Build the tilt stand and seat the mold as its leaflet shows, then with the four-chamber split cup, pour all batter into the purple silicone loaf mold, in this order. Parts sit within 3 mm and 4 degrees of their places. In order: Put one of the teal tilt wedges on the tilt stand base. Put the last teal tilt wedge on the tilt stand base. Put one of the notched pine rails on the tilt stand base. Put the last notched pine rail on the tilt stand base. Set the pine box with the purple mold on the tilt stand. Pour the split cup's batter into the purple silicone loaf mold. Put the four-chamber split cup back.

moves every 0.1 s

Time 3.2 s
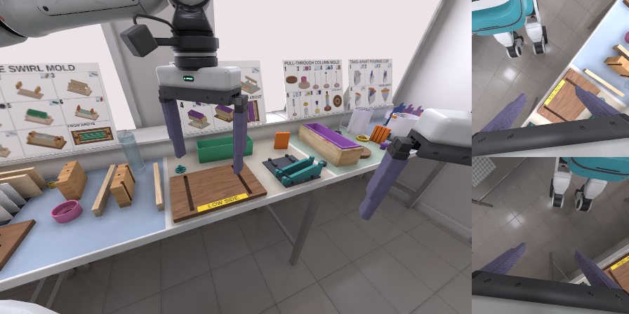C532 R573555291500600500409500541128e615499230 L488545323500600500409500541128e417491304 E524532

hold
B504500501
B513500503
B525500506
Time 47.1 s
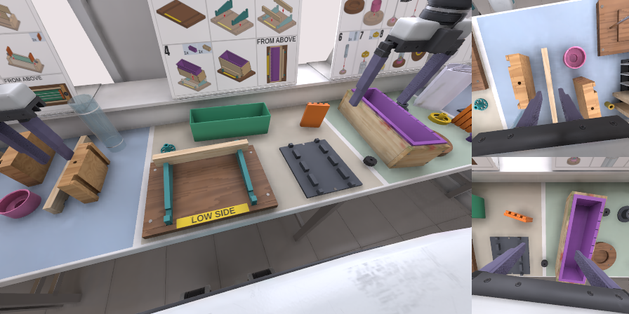C550 R599559352500600500600500509128e623508283 L392577318500600500403500476043e377507244 E487550

L500503500
L500506500
L500512500e500501501
L500517501e500502502
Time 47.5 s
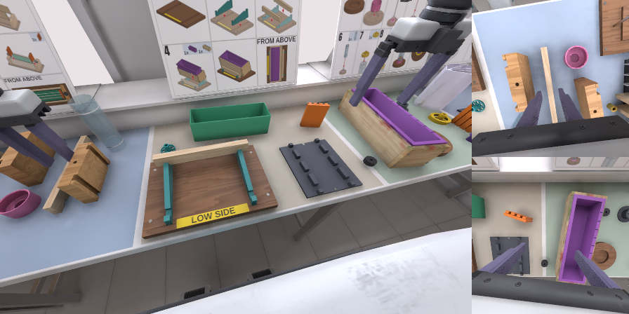C550 R599559352500600500600500509128e623508283 L392581318500600500403500476043e377508244 E487550

L500519501
L500519500
L499516500
L499511500
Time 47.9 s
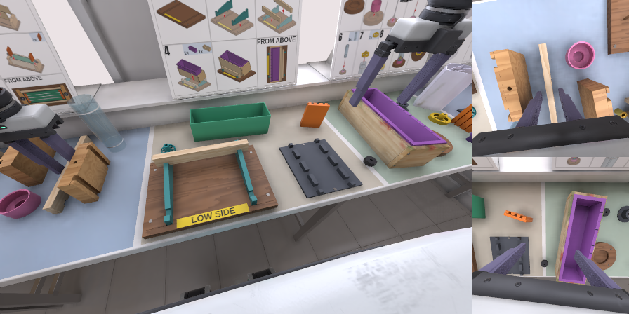C550 R599559352500600500600500509128e623508283 L392588318500600500403500476043e377511245 E487550

L500506500e498507500
L500503500e498508501
L500502500
hold
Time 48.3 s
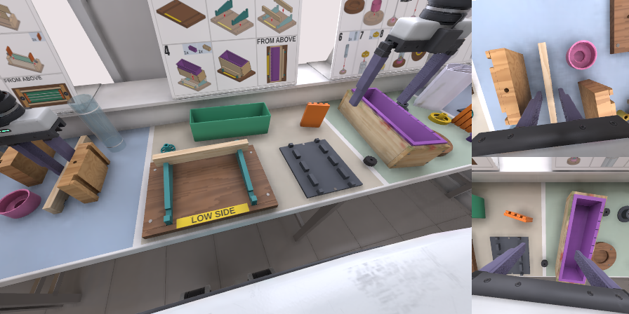C550 R599559352500600500600500509128e623508283 L392590318500600500403500476043e376513245 E487550

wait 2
L500499500500500500460
L500499500500500500460
L500500500500500500460
hold
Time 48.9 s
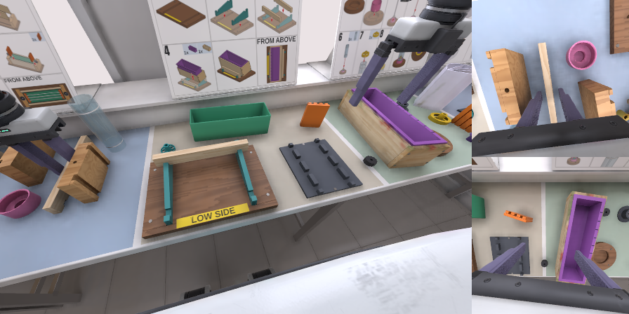C550 R599559352500600500600500509128e623508283 L392590318500600500403500476043e376513245 E487550

hold
L500500500500500500474
hold
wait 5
L500495500
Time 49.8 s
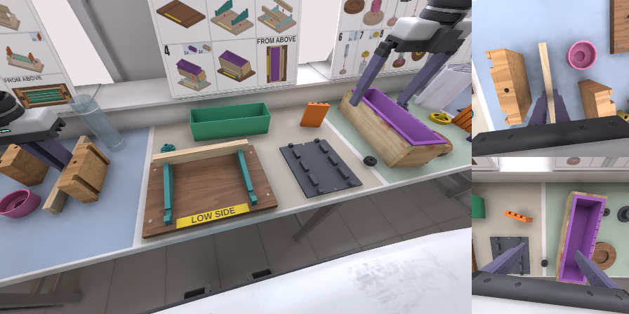C550 R599559352500600500600500509128e623508283 L392590318500600500403500476015e376513245 E487550

L500488500
L500477500
L500467500
L500459500
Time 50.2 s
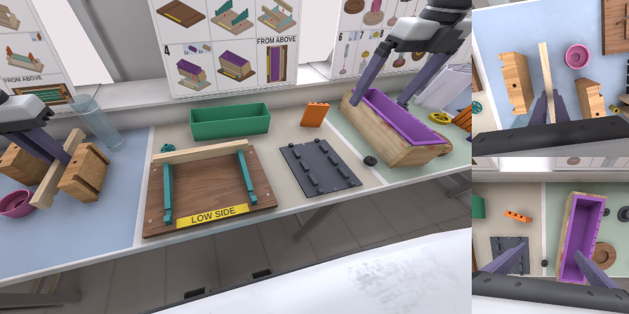C550 R599559352500600500600500509128e623508283 L392582318500600500403500476015e376510244 E487550

L501455500e507482501
L501452500
L500452500
L500453500
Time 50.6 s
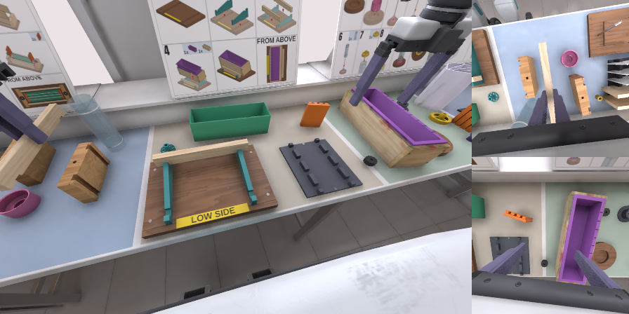C550 R599559352500600500600500509128e623508283 L392562318500600501403500476015e379503244 E487550

L503456499499501500500
L511463497500505501500e510483503
L520471495500510501500e508485499
L533482491500515500500e506489500
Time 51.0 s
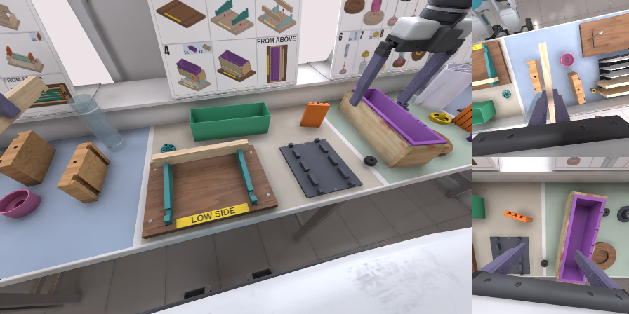C550 R598559352500600500600500509128e623508283 L396543317499600500401499484015e383496245 E487550

L543492489500520500500e504493500
L549498487500523500500e504495501
L551499486499524499500e505495504
L552500486499524499500e508493507
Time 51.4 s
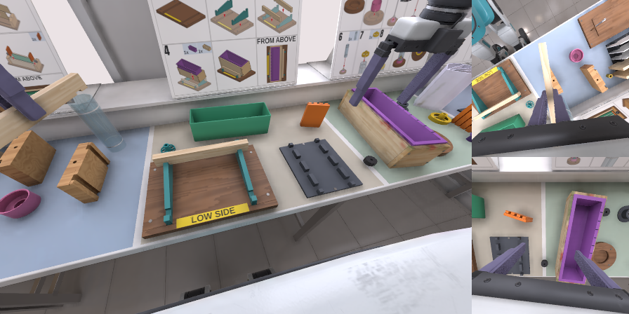C550 R599559352500600500600500509128e623508283 L417540311499600501402499518015e385493246 E487550

L552500486499524499500
L552500486500524499500
L552500487500524499500
L552500486499524499500e518490515
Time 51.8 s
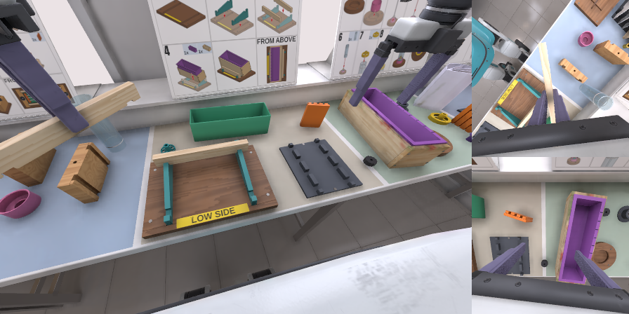C550 R599559352500600500600500509128e623508283 L437541306499600501412499548015e391490251 E487550

L552500486499524499500e521489515
L552500487500524499500e522491517
L552500487500524499500e525492519
L552500486500524500500e528492519
